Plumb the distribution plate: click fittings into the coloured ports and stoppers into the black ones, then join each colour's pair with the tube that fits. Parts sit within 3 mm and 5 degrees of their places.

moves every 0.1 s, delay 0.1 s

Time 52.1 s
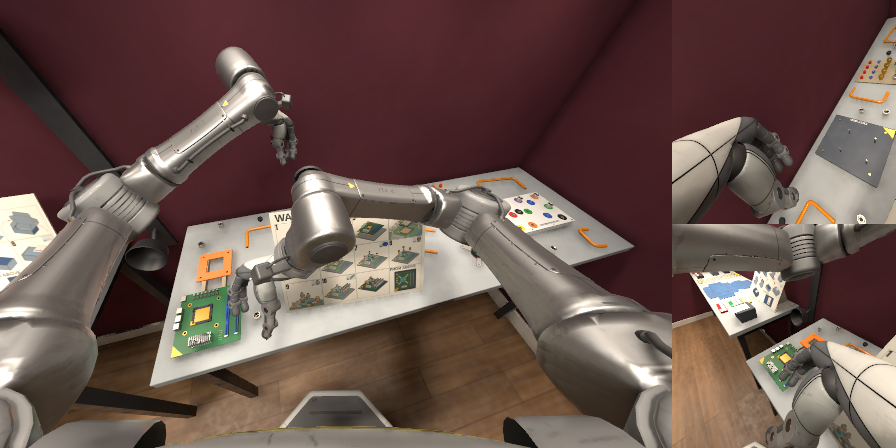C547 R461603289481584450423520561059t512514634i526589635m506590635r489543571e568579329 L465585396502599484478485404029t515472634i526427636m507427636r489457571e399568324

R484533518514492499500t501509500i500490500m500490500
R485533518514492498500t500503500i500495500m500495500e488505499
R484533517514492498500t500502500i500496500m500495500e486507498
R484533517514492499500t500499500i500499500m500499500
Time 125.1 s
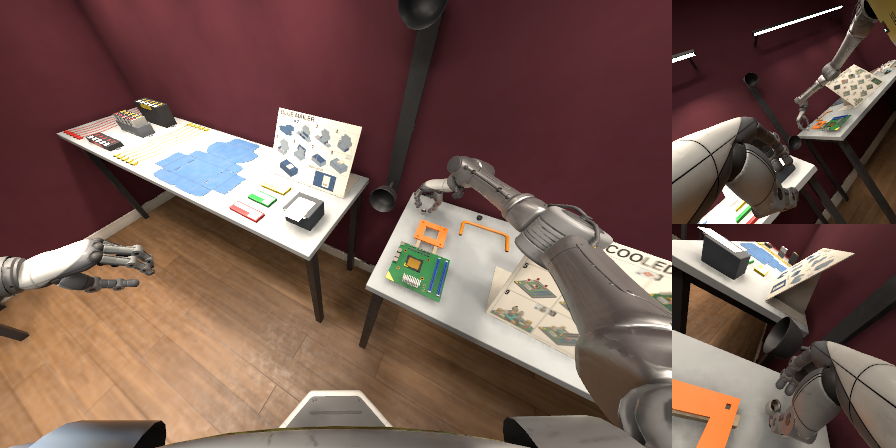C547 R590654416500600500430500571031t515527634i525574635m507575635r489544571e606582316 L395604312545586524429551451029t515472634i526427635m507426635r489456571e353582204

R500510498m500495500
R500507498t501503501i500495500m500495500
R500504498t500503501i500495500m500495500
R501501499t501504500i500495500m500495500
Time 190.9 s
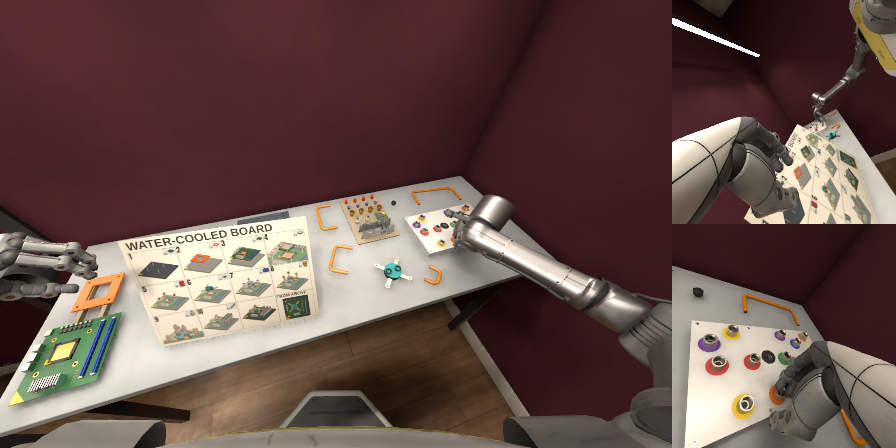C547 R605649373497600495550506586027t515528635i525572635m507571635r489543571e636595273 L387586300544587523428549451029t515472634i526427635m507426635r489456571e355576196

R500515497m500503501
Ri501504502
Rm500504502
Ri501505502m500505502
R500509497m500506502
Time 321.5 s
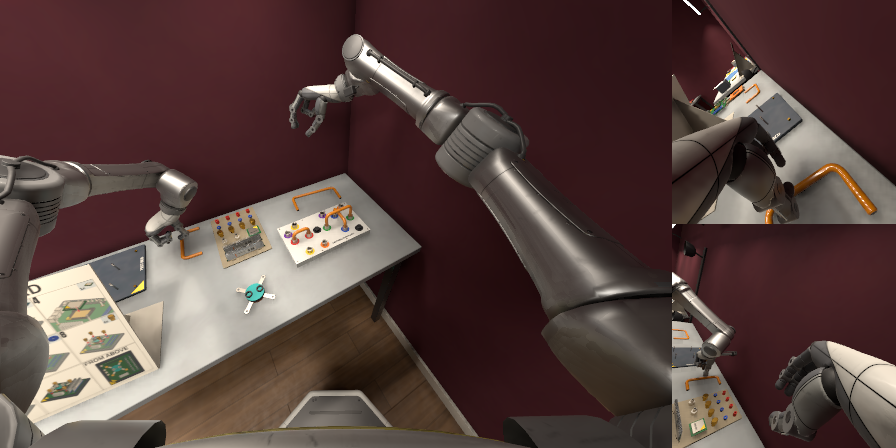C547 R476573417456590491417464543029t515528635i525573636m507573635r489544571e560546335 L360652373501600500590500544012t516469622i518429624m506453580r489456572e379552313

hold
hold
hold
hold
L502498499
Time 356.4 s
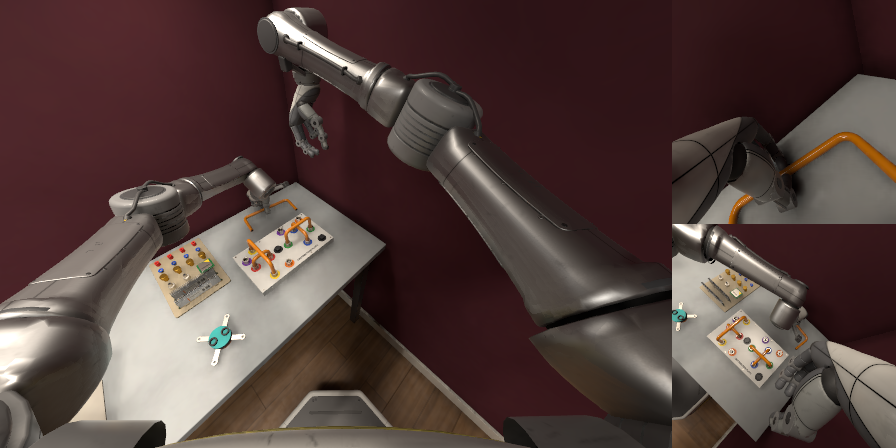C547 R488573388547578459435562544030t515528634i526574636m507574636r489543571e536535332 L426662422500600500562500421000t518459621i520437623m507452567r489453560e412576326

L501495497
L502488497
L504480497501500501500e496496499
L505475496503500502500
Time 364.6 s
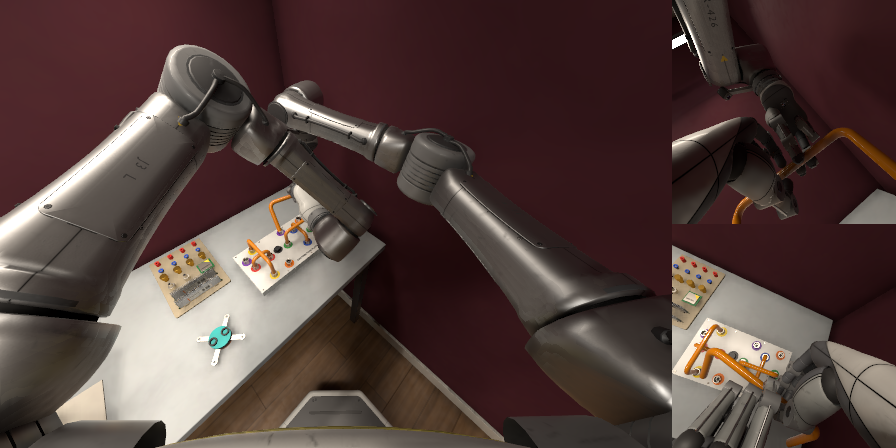C547 R480604384527580447455560567006t516538634i526561635m507560635r489547560e543554334 L473606380455559567529581449011t517467622i518429623m507453572r489455564e454527333

Rt500515494 L503495494t500501500m500500506r500501505e507496498
Rt500515495 L507489488r500502504e514487495
Rt500515495 L511482479497501499500r500501503e517475491
Rt500515495 L513477472492502497500m500500501e515462487
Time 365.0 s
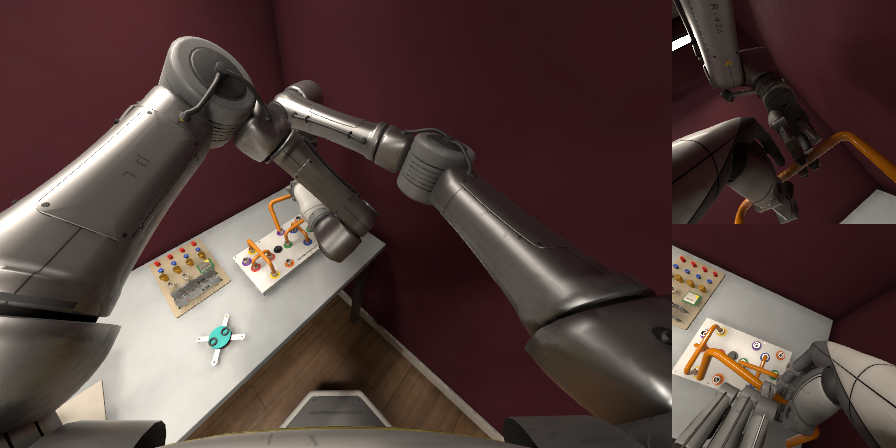C547 R480604384528580447455560567006t516538633i526561635m507560635r489547560e543554334 L475602376456559567529580448012t517469622i518429623m507453579r489456570e459521331

R499492498t500516495 L504479467488502495500e507455484
R496483498t500516495 L489485465486502494500e496454483
R490483497501496503500t500516495 L479490465484503494500e481460486
R484491497503490506500t500516495 L476492465484503494500e466467490
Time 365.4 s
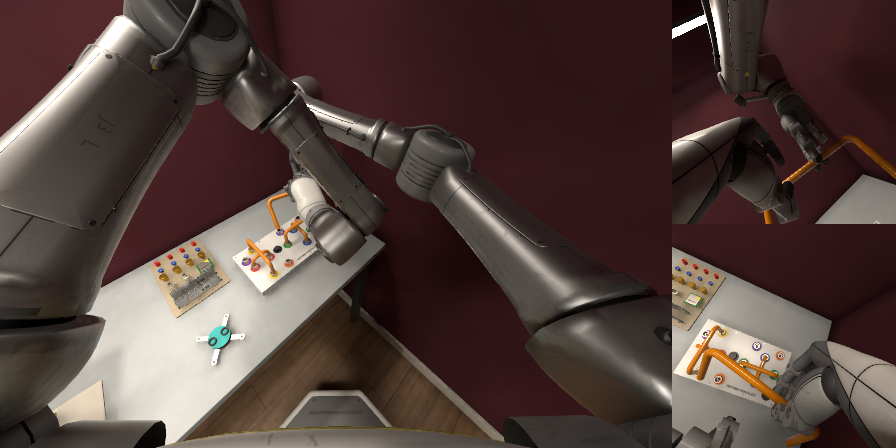C547 R478599384527580447455559567006t516538634i526561635m507560635r489547560e541551334 L474596362463573558532568434012t517469622i518429623m507453580r489456571e457501324

R481497497505487508500t500516495 L477493467485503494500e460474491
R480499497505486509500t500516495 L480494470486503495500
R481498496505486509500t500516495 L485495476489502496500
R481499496505486509500t500516495 L489496482492501497500
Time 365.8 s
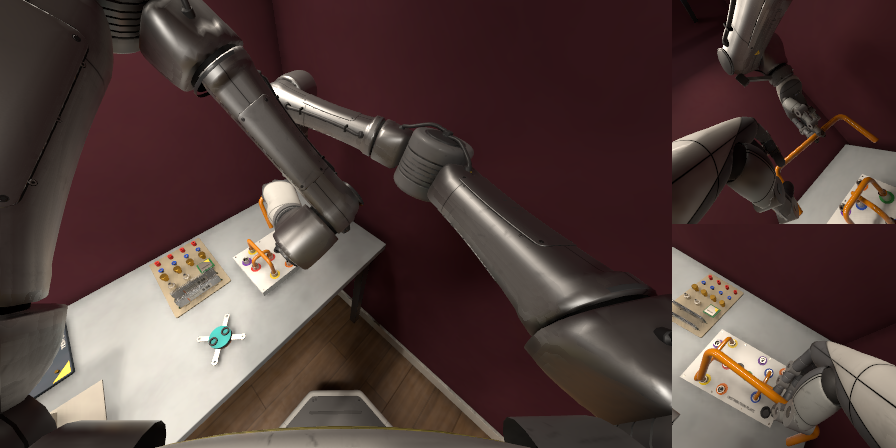C547 R472598384527586456438550561006t516538634i526561635m507560635r489547560e541552334 L466594350471585544533552421012t517469622i518429623m507453580r489456571e446493321

R484502496505486509500t500516495 L494497489495500498500
R487506497505486509500t500516495
R492511497505487509500t500516494
R497516497505487509500t501516494e512515500
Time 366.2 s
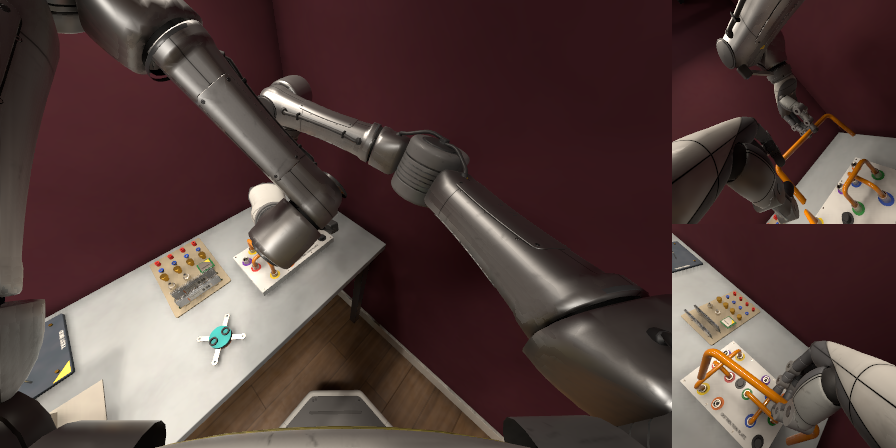C547 R463601384523593470419535547006t516538634i526561635m507560635r489547560e542557334 L463593345475589537534544417012t517469622i518429623m507453580r489456571e439490319

R501519498505486509500t501516494
R502519497505486509500t500515495i498493498
R501519497505486509500t500515495
R501519497505486509500t500515495
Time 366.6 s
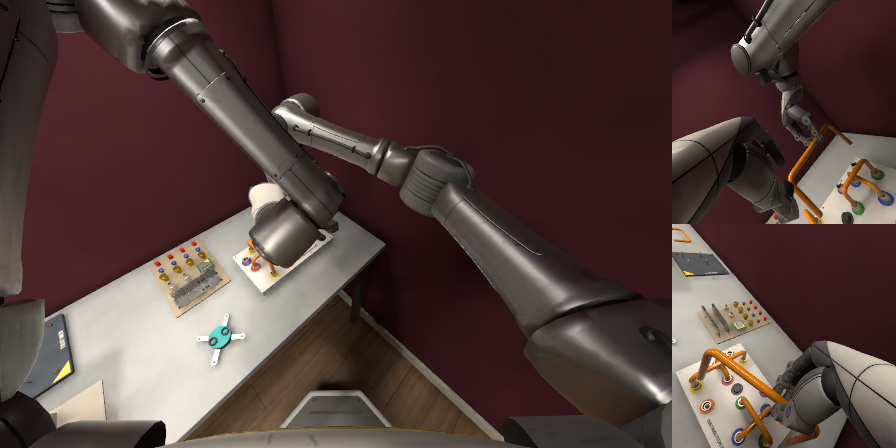C547 R462608383517597480408523533006t516538634i526561635m507560635r489547560e547563333 L463593345475589537534544417012t517469622i518429623m507453580r489456571e439490319

R502519497505486509500t501515495i498492497
R502519498505486509500t501515495
R502518498504487508500t501515495
R502517498504488507500t501515495
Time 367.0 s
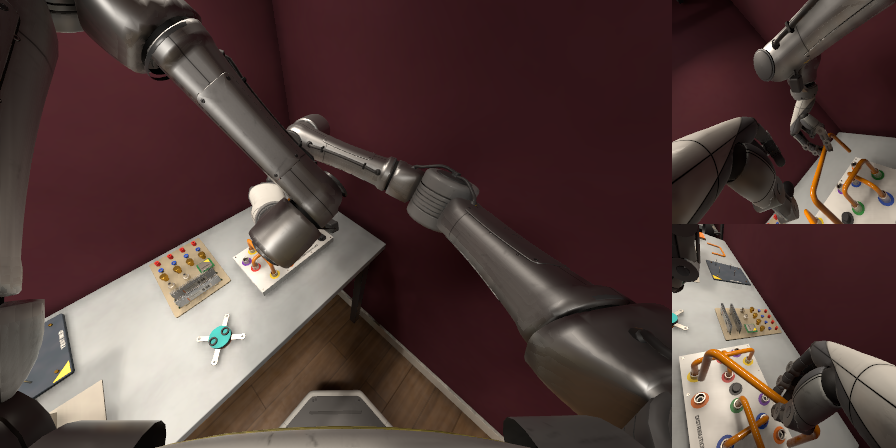C547 R462617383507599491401508514006t516538634i526561636m507560635r489547560e552572332 L463593345475589537534544417012t517469622i518429623m507453580r489456571e439490319

R501517498503490506500t501515495
R501517498502493505500t501515495
R501512498502496503500t501515495
R501505498t500515495
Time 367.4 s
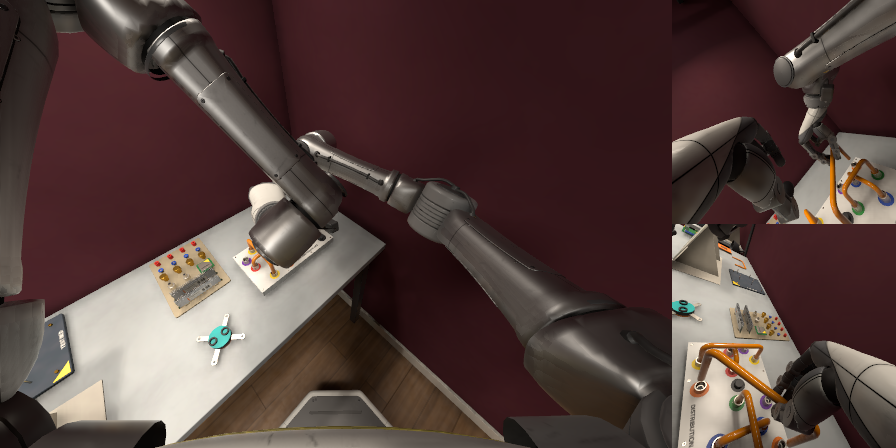C547 R462625383498600496400498498006t516538634i526561636m507560635r489547560e553579330 L463593345475589537534544417012t517469622i518429623m507453580r489456571e439490319

Rt500515495
Rt500515495
Rt500515495
Rt500515495
Rt500515495
Rt500515495 L500499499
Rt500515495i499493497
Rt500515495 L500499499
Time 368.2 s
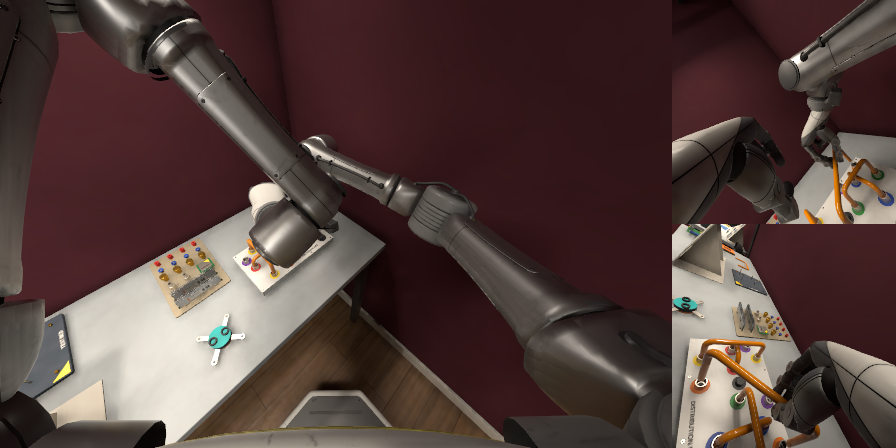C547 R462626383498600497400498498006t516538634i526561636m507560635r489547560e553579330 L463593345475589537534544417012t517469622i518429623m507453580r489456571e438490319

Rt500515495
Rt500515495
R501500499t500515495
R502502499501502502500t500515495
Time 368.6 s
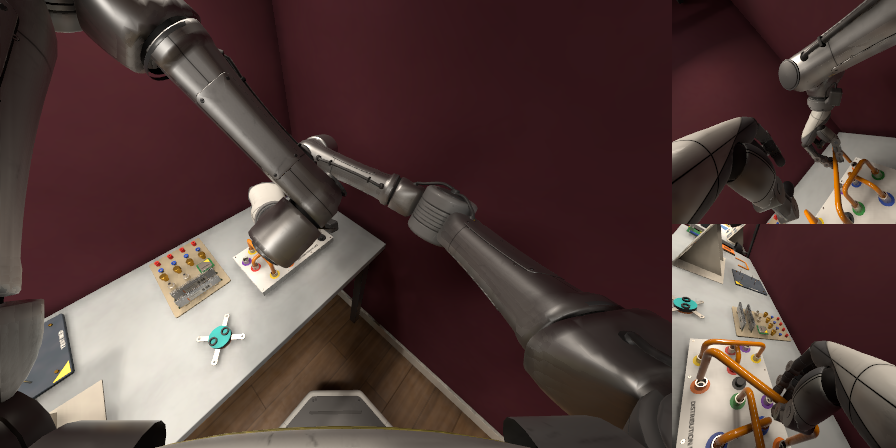C547 R462626383498600497400498498006t516538634i527561635m507560635r489547560e553579330 L463593345475589537534544417012t517469622i518429623m507453580r489456571e438490319

R503504498502503503500t501515495m499492496
R503505498t501515495
R502506499t501515495
R501505499t501515495
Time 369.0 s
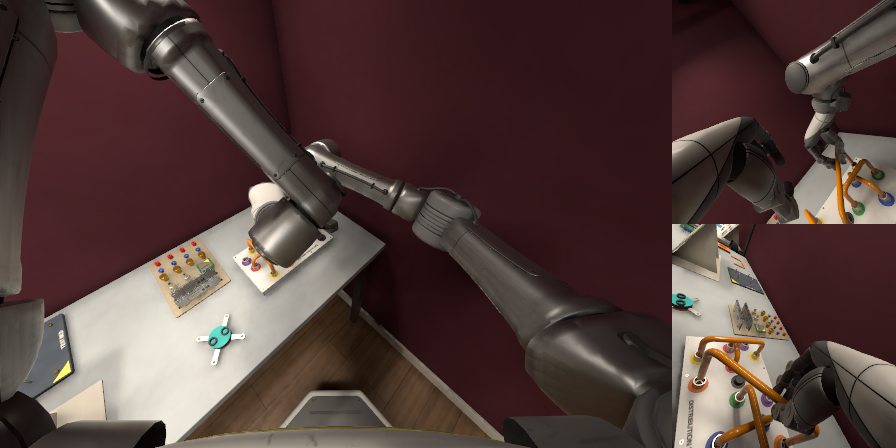C547 R463628383495600499400495500006t516538634i527561635m507560635r489547560e556582329 L463593345475589537534544417012t517469622i518429623m507453580r489456571e438490319

R500504499t501515495
R500503499t501515495
R501503498t501515495
R501503498t501515495
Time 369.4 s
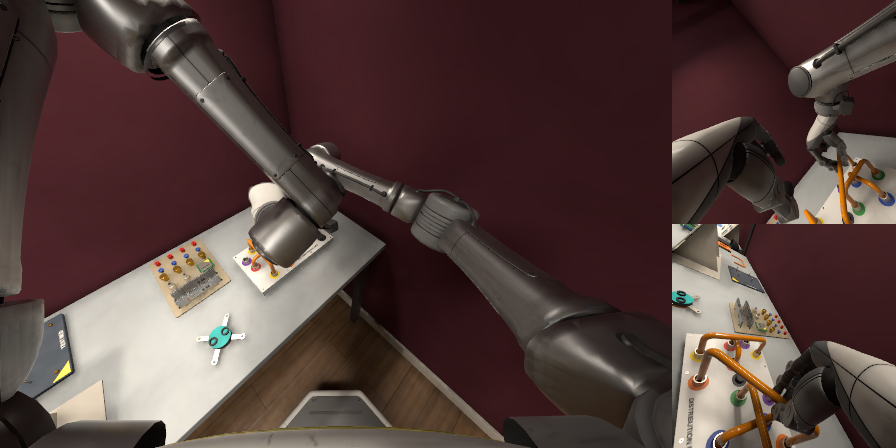C547 R463631384495600499400495500006t516538634i527561635m507560635r489547560e555583328 L463593345475589537534544417012t517469622i518429623m507453580r489456571e438490319

R501502499t501515495
Rt501515495
Rt501515495
Rt501515495i498494498
Rt501515495
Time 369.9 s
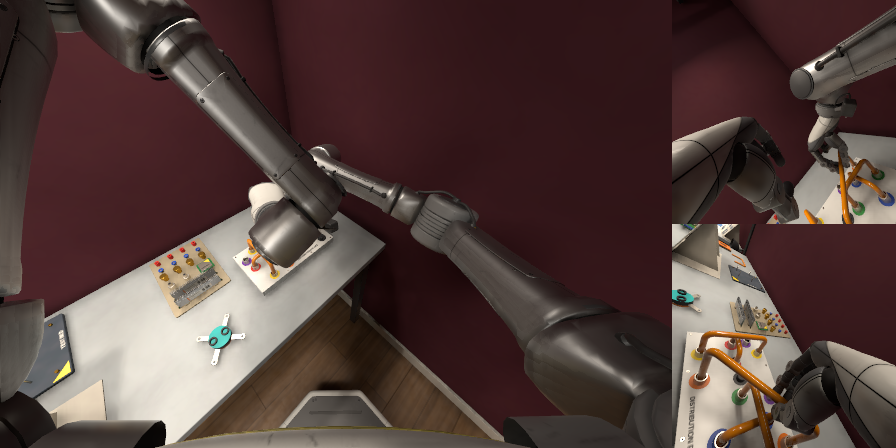C547 R463632384495600499400495500006t516538634i526561635m507560635r489547560e555584328 L463593345475589537534544417012t517469622i518429623m507453580r489456571e438490319

Rt501515495
Rt501515495i498493498
Rt501515495
Rt501515495
Rt501515495
Rt501515495
Rt501515495
Rt501515495
R500501500t501515495
R500504500t501515495
R501505499t501515495
R501506499501500499500t500515495
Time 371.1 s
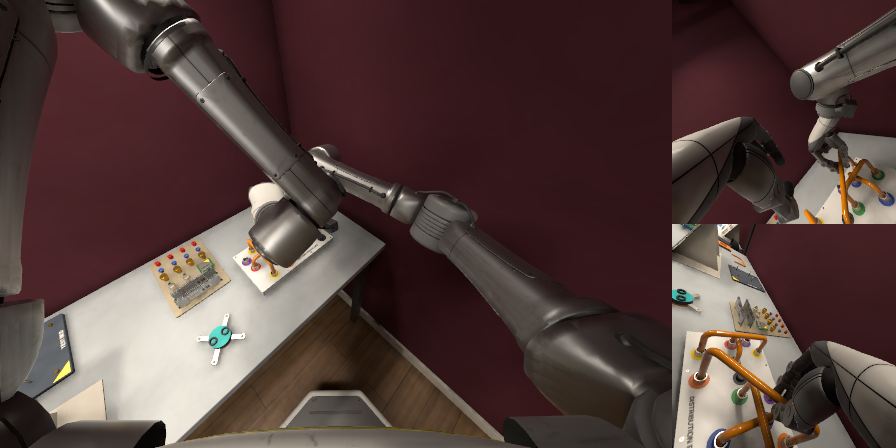C547 R463632384495600499400495500006t517538634i526561636m507560635r489547560e555584328 L463593345475589537534544417012t517469622i518429623m507453580r489456571e438490319

R500504499t500515495
Rt500515495
Rt500515495
R501501499t500515495
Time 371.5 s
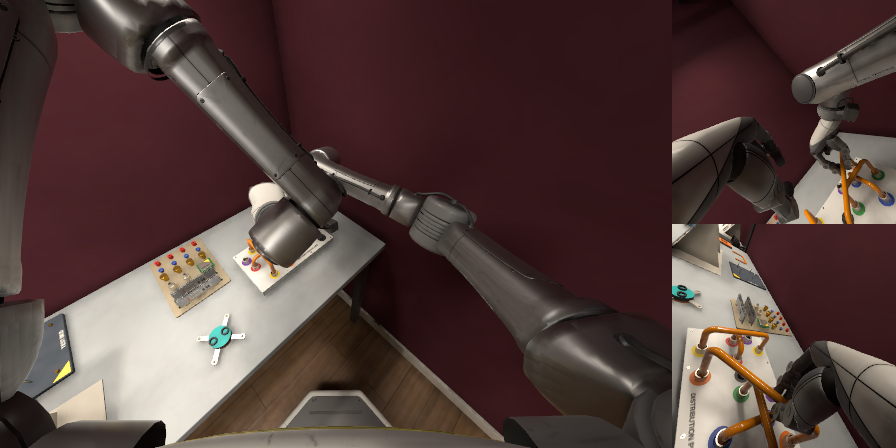C547 R463634384496600500400496500006t517538634i526561635m507560635r489547560e555584328 L463593345475589537534544417012t517469622i518429623m507453580r489456571e438490319

Rt500513496i499494498m499493497
Rt500506498i500497499m499497499
R500499499t500499500i500501500m501500500
Rm500501500
Rt500499500m500501500
Rt500499500i500501500m500501500
Rt500498500i500502500m500502500
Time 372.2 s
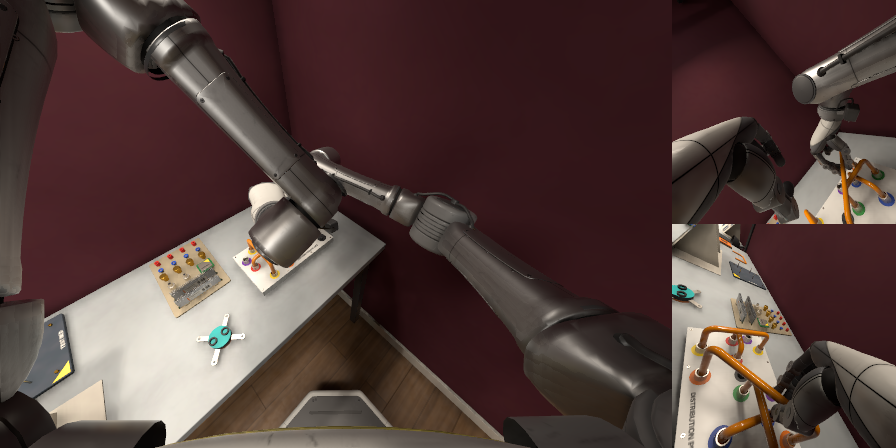C547 R463634384496600499400496500010t516536634i526562636m507561635r489547560e555584328 L463593345475589537534544417012t517469622i518429623m507453580r489456571e438490319

Rt499494500i500506500m500506500r500499502
Rt499493500i500509500m500510500r500498505
R500498498r500497507
R500496498t500498501r500498507
R501492499r500499505
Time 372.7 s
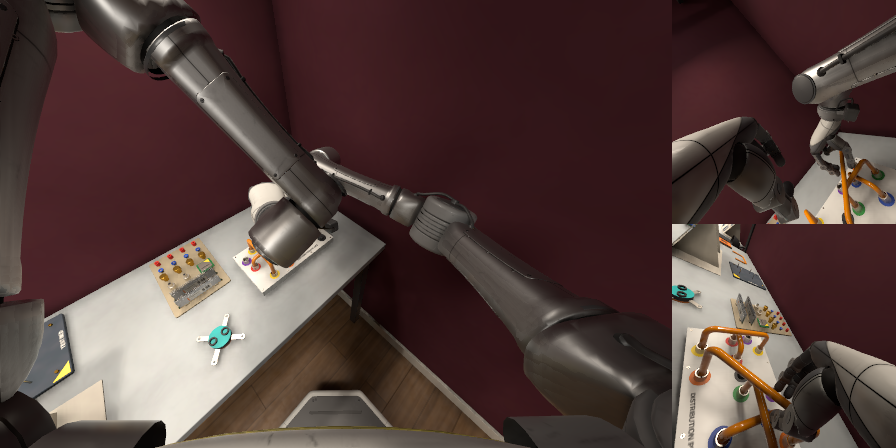C547 R463634384496600499400496500026t515529634i526571636m507571635r489544567e555584328 L463593345475589537534544417012t517469622i518429623m507453580r489456571e438490319

R501487499r500500503
R501485499
R501485499r500500501
R501490498
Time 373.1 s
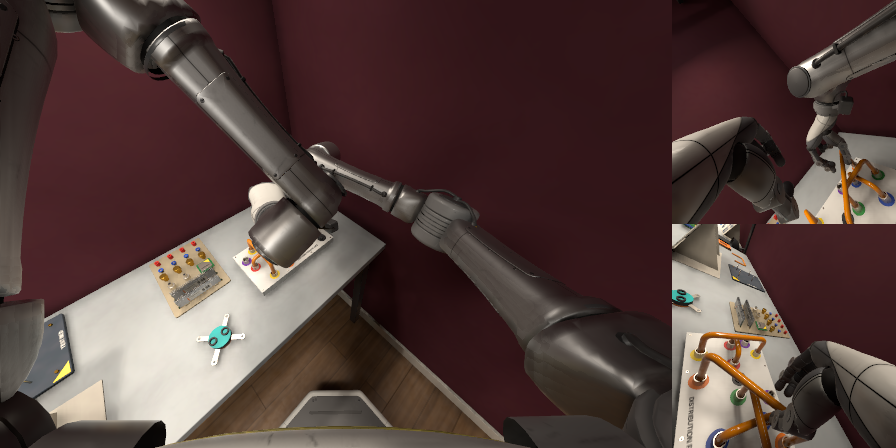C547 R463629384496600500400496500026t515529635i526572636m507572635r489543571e555583329 L463593345475589537534544417012t517469622i518429623m507453580r489456571e438490319

R500495498
hold
hold
R496493500501497498500 L494499509497499499500
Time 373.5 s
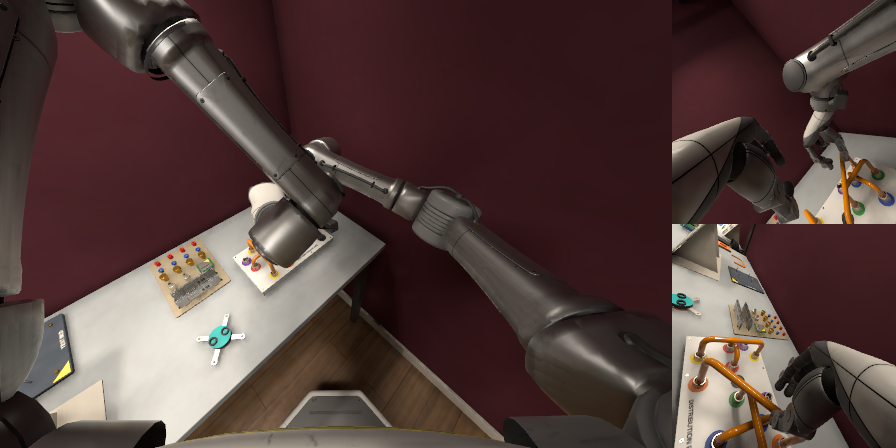C547 R463627384496600499400496500026t515529635i526572636m507572635r489543571e556581329 L463593345475589537534544417012t517469622i518429623m507453580r489456571e438490319

R491487501502495496500t500498500i500502500m499502500 L487499521494497497500
R485482501502492494500 L479499534491495494500
R483481501502491493500 L473499542488494493500
R486482501503492493500 L468498545486494492500
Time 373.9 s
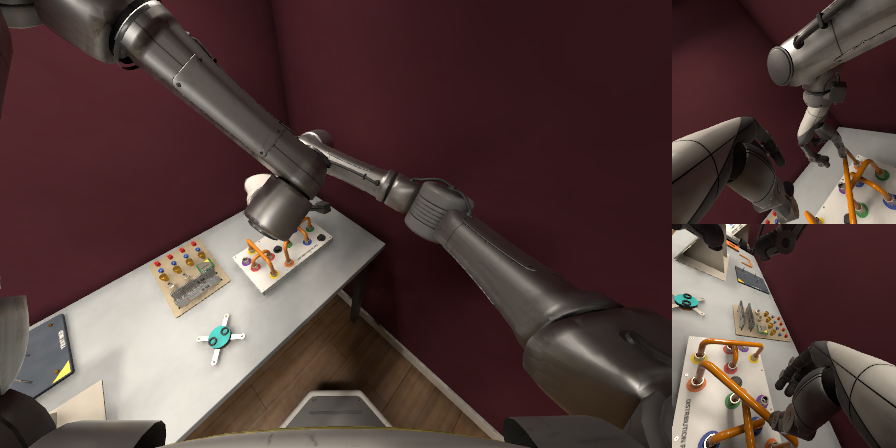C547 R460622384501600501400501493029t515528635i526573636m507573635r489543571e549576331 L458593354477593529539536415012t517469622i518429623m507453580r489456571e426489317

R491486500502494495500 L465498543486493492500
R496492499 L460499536487493492500
L456499527487493492500
L455499509488494493500e461511485
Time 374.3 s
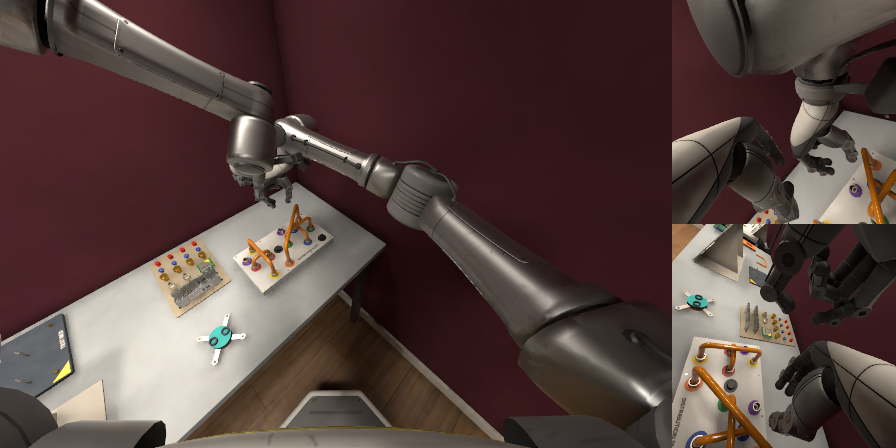C547 R456617385508600504402509484030t515527635i526574636m506574635r489543571e541568331 L444594371486599506551513415012t517469622i518429623m507453580r489456571e406492312

L458499492489494494500e465507482
L467499486492495495500e472507484
L478499488494497496500e481506489
L490499493e491504496
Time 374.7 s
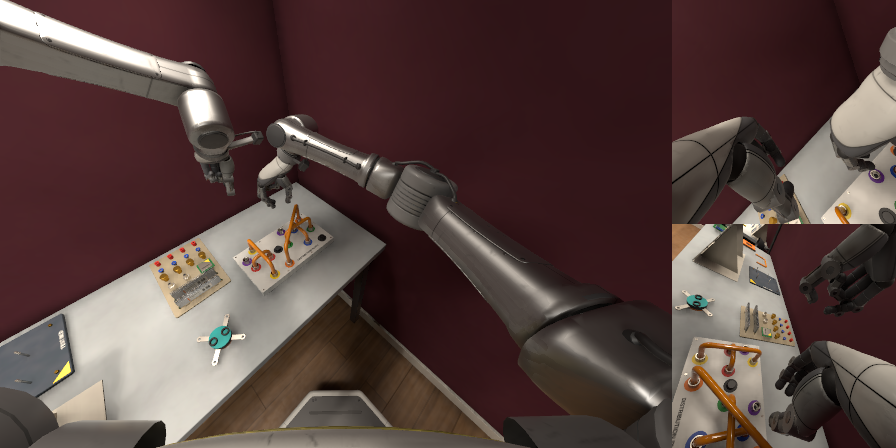C547 R456617385508600504402509484030t515527635i526574636m506574635r489543571e541568331 L426594371495599489558493419012t517469622i518429623m507453580r489456571e390495304

hold
R502499499
hold
hold
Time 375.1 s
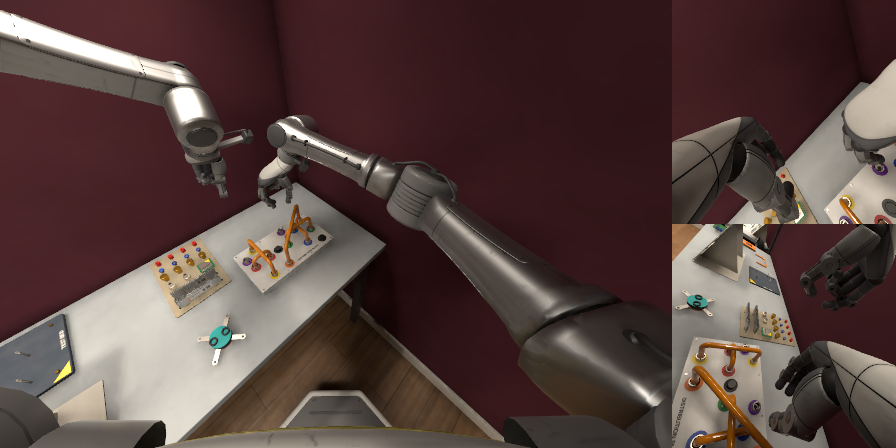C547 R456617385508600504402509484030t515527635i526574636m506574635r489543571e541569331 L423594369497599486559490420012t517469622i518429623m507453580r489456571e387496302

hold
hold
R502498498
hold
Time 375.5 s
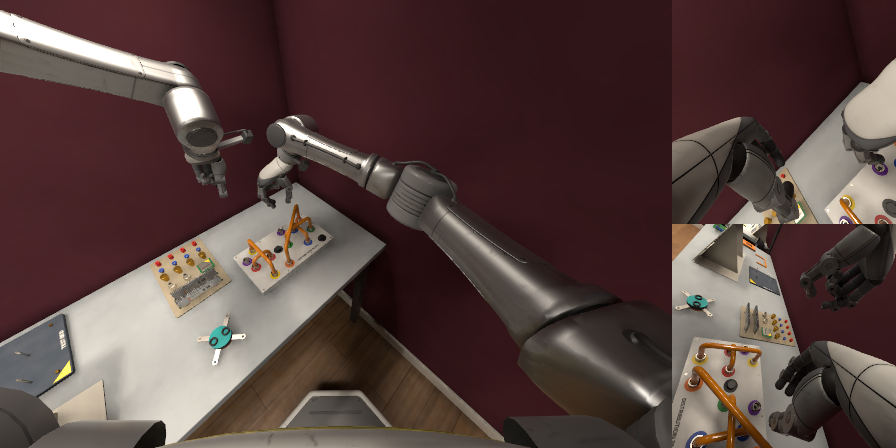C547 R456617385508600504402509484030t515527635i526574636m506574635r489543571e541568331 L423594369497599486559490420012t517469622i518429623m507453580r489456571e387496302

hold
R501499498
hold
B499502502
B497508509
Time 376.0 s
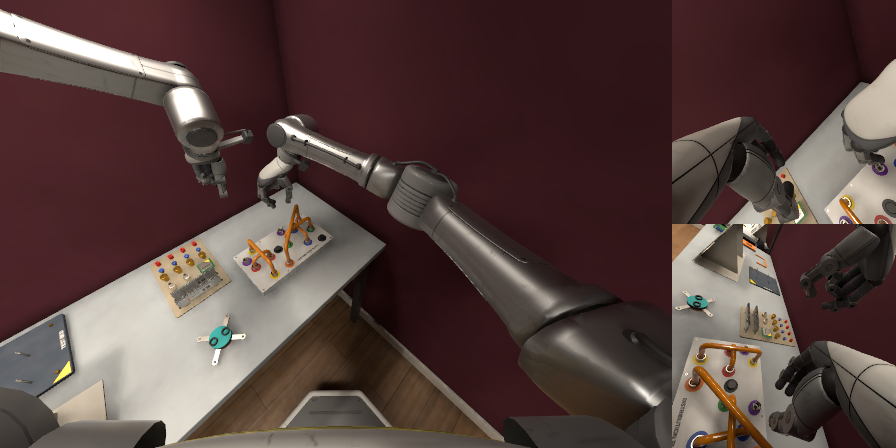C547 R456617385508600504402509484030t515527635i526574636m506574635r489543571e540568331 L423594369497599486559490420012t517469622i518429623m507453580r489456571e387496302

B493516520
B489525530
R496498496501499499500 B485533540
B482540548
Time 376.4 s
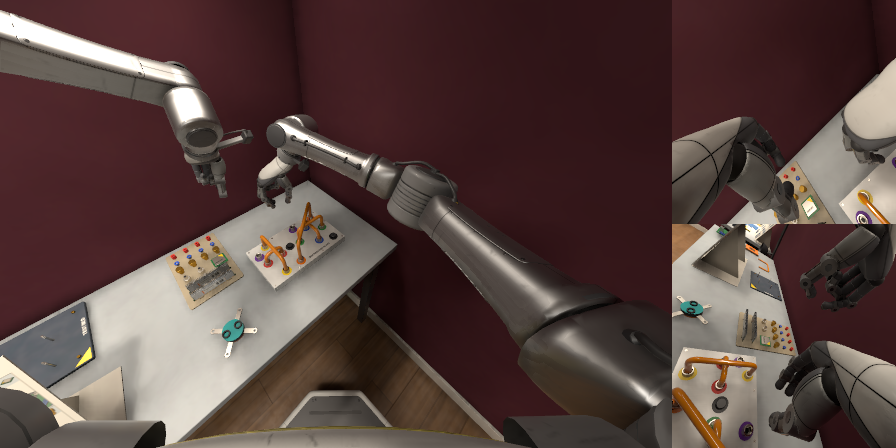C547 R455617385508600504402508484030t515527635i526574636m506574635r489543571e539568330 L423594369496599486559490420012t517469622i518429623m507453580r489456571e385496301

B479546556
B476552563
B474556568
L499498497 B472558571
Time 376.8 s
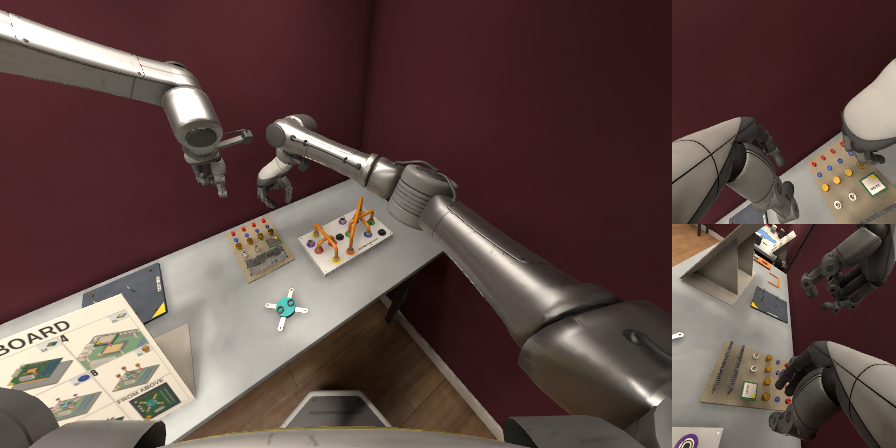C547 R456617385508600504402509484030t515527635i526574636m506574635r489543571e534568330 L423594369497599486559490420012t517469622i518429623m507453580r489456571e381496297

B470560575
B470561575
B471560574
B472558572
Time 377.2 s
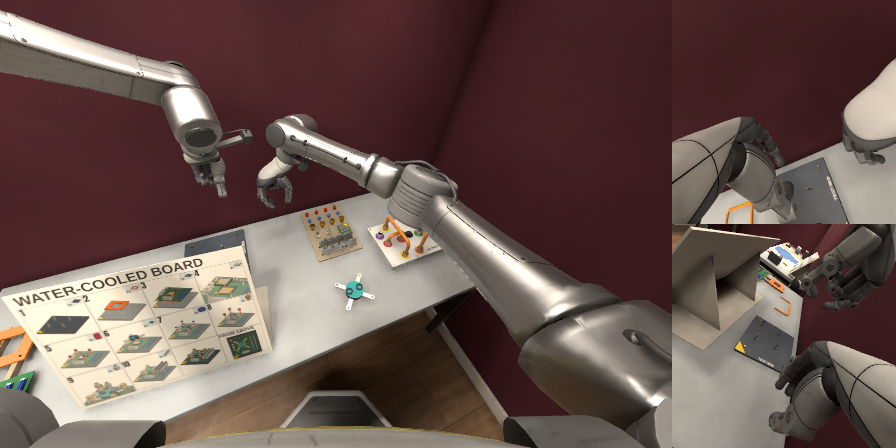C547 R456617385509600504402509483030t515527635i526574636m506574635r489543571e541568331 L423594369497599486559490420012t517469622i518429623m507453580r489456571e387496301

B474555569
B476552563
B478547557
B481540549
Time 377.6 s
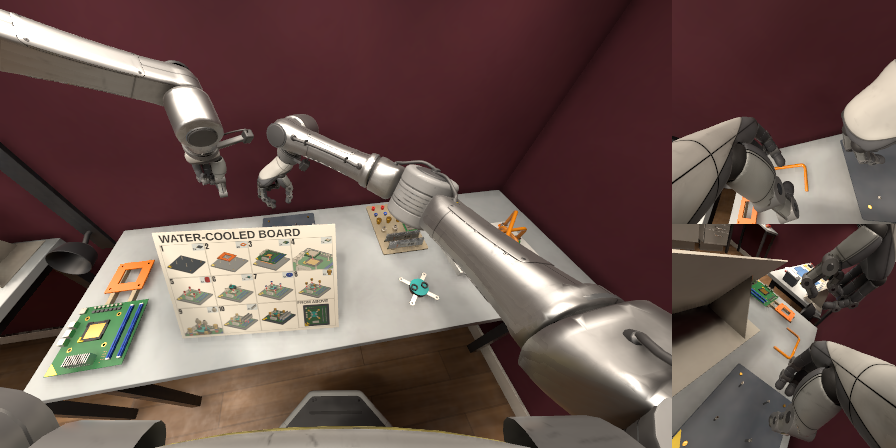C547 R457617385509600504402510484030t515527635i526574636m506574635r489543571e542568331 L424594369497599486559490420012t517469622i518429623m507453580r489456571e388496302

B485533540
B489525531
B493517521
B497508510
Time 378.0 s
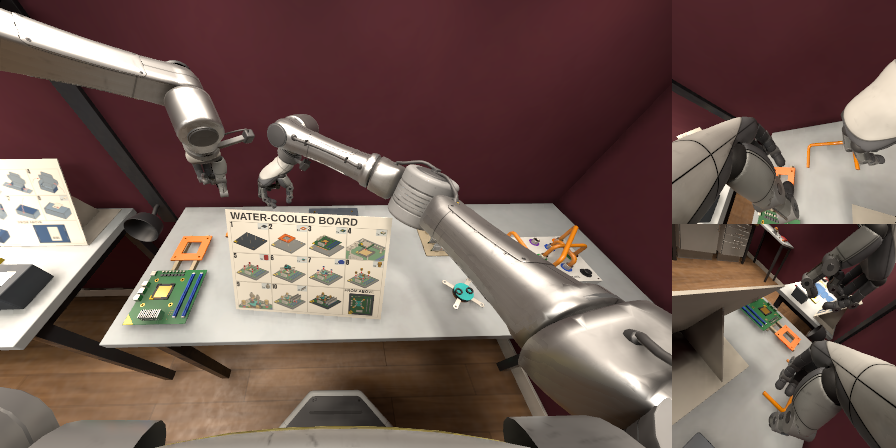C547 R457617385509599505402510484030t515527635i526574636m506574635r489543571e543568332 L424594370497599486559490420012t517469622i518429623m507453580r489456571e389496303

hold
hold
hold
hold
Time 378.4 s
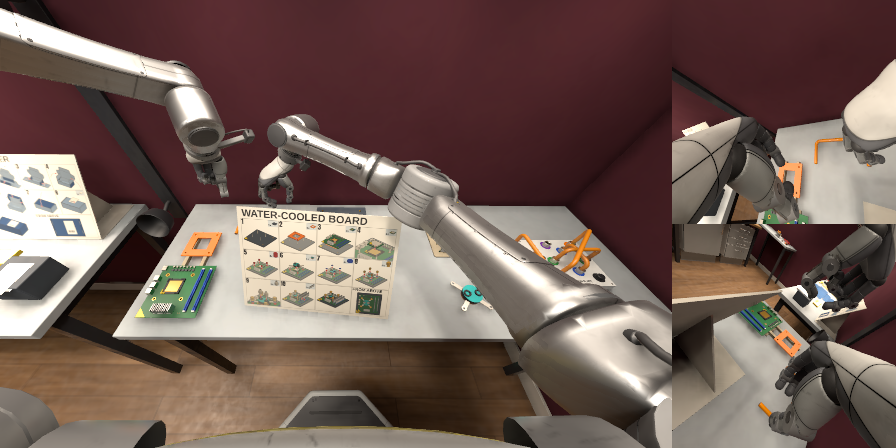C547 R456617385508600504402509484030t515527635i526574636m506574635r489543571e541568331 L424594369497599486559490420012t517469622i518429623m507453580r489456571e387496302

hold
R500499498
hold
hold
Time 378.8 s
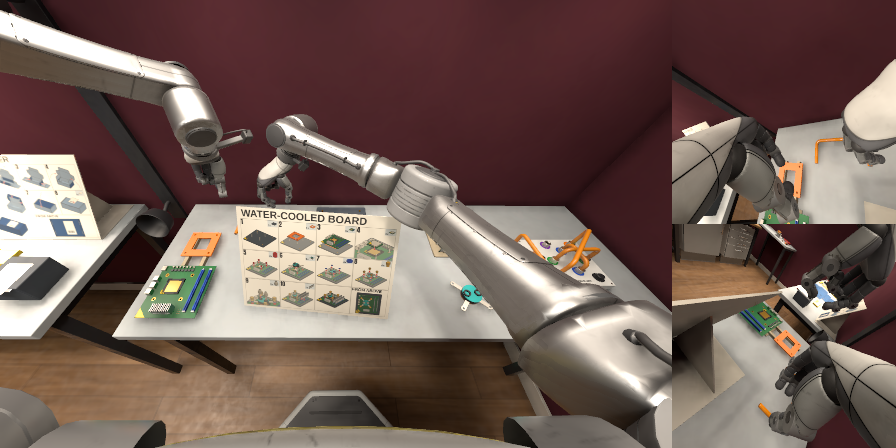C547 R456617385509600505402509484030t515527635i526574636m506574635r489543571e541568331 L423594369497599486559490420012t517469622i518429623m507453580r489456571e387496302

hold
R510498497498502500500 L501503507501502500500
R521496496495505499500 L500508517501505499500
R534495496492509498500 L501515528501508499500
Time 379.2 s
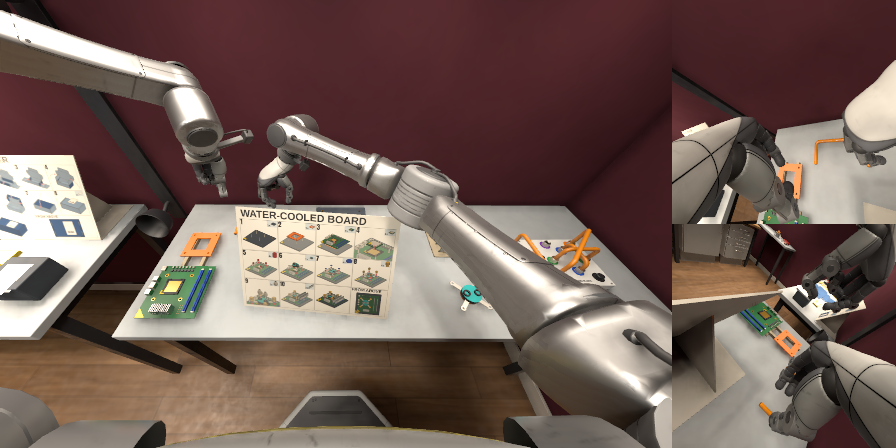C547 R459617385509600502401509485030t515527635i526574636m506574635r489543571e545569332 L423595372497599487557491419012t517469622i518429623m507453580r489456571e388498304

R542495496490511498500 L501519537502510499500
R548495496488512498500 L501521541503511499500
R549494495487512498500 L501522542504512499500
R549494494487512498500 L500524540504512498500
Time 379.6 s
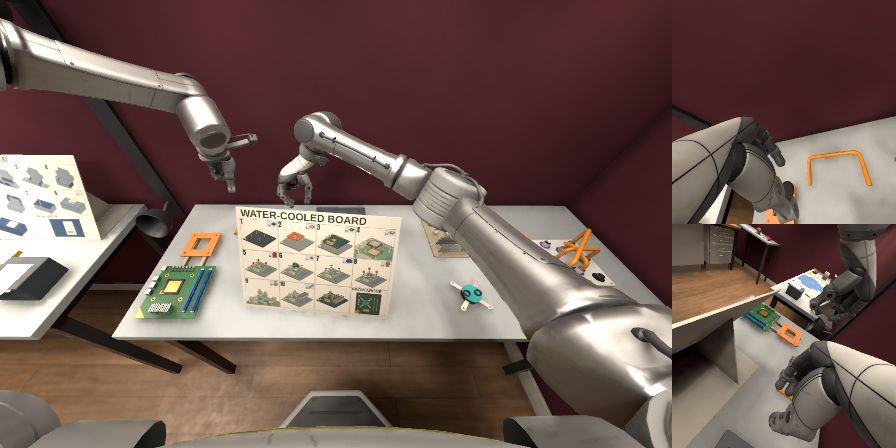C547 R476615382511598486401511500030t515527635i526574636m506574635r489543571e561572332 L423604388497599489544491411012t517469622i518429623m507453580r489456571e390508312

R548494494488512498500e535499498 L499526539504512498500e509532520
R548494494488513497500 L500530537504512498500
R550494494487513497500 L501533535504512498500
R550495495487512498500 L500536530504512498500
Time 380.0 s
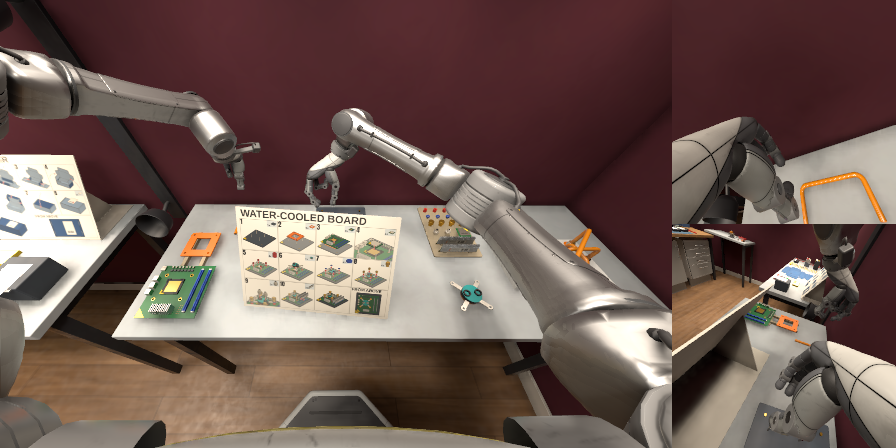C547 R494613380510595470402515515030t515527635i526574636m506574635r489543571e574572330 L423614403497600492529493405012t517469622i518429623m507453580r489456571e393518318

R549494495487512498500 L499540523504512499500
R545495494488512498500 L499544512504512499500
R540495495490510498500 L500547503504512498500
R531496496492508498500 L500545499504511498500
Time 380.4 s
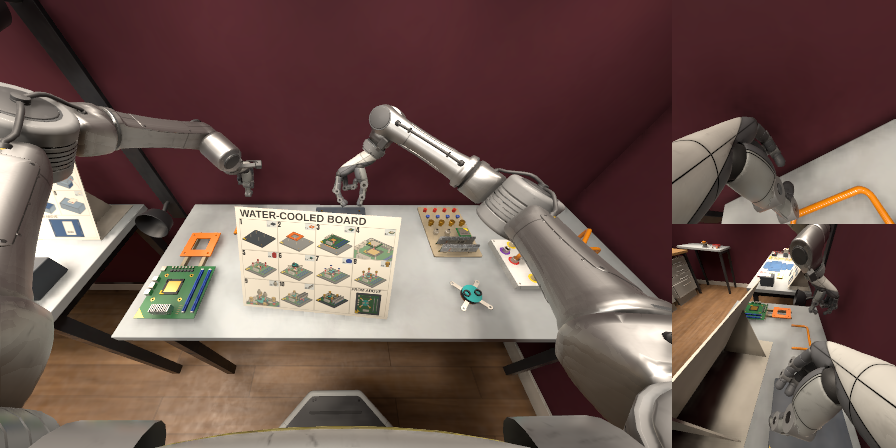C547 R516611376504586450407522530030t515527635i526574636m506574635r489543571e591572325 L423634414498600496510497401012t517469622i518429623m507453580r489456571e393540323

R522497497494505499500 L500540498503509498500
R511499497497502499500 L500531498502506499500
R504499499 L500521498
L500510498501501500500
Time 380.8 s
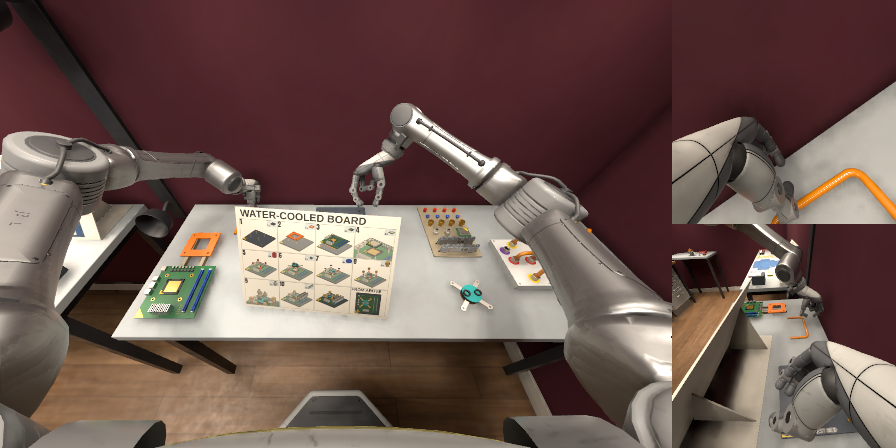C547 R524610375502583444410525535030t515527635i526574636m506574635r489543571e595572324 L423649414500600499499499400012t517469622i518429623m507453580r489456571e393550323

hold
hold
hold
hold
hold
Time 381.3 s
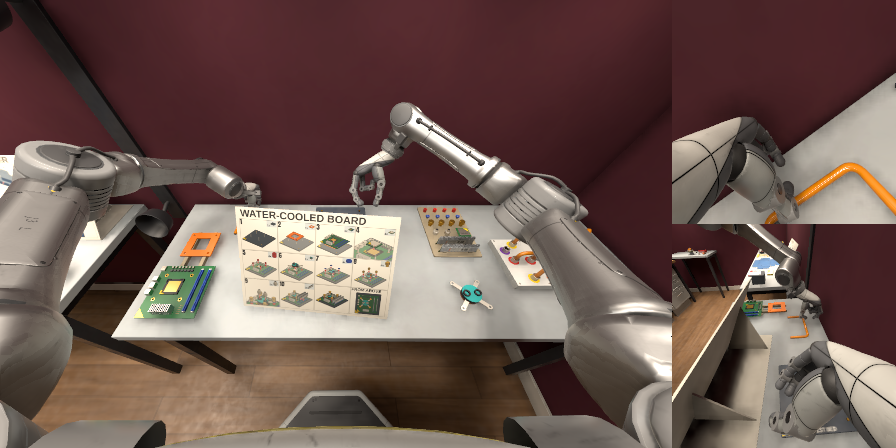C547 R524610376502583444410526534030t515527635i526574636m506574635r489543571e594572324 L422652414500600500498500400012t517469622i518429623m507453580r489456571e393553323

hold
R500500499
hold
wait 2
L502501493
